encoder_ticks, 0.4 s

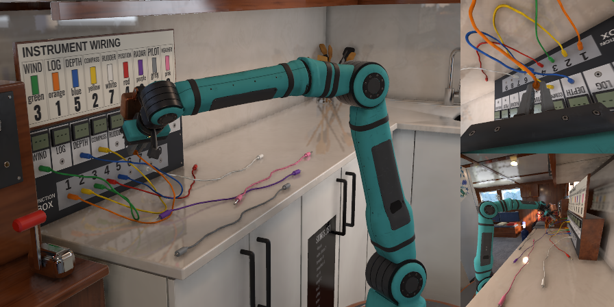R joints -50 7 86 -52 79 87, 686 431 174, 66 -38 -64, 50 87 0, 13. Camera -210 1647 541, 44 -86 -25, -89 -45 -2
1480,2133,3029,1460,2947,3042,13

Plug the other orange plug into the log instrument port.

1487,2164,2973,1497,2788,2870,0
